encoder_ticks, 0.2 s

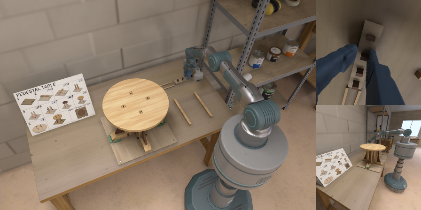R joints 6 87 41 0 52 -95, 761 -83 774, 1 0 -100, -100 2 -1, 24. Torso joints 315. Base. Camera -401 778 2247, 55 -29 -79, -44 -90 2
2121,3038,2509,2045,2635,965,24,315,0,0,2048

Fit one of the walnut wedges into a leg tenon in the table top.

2121,3036,2513,2045,2633,965,24,315,0,0,2048
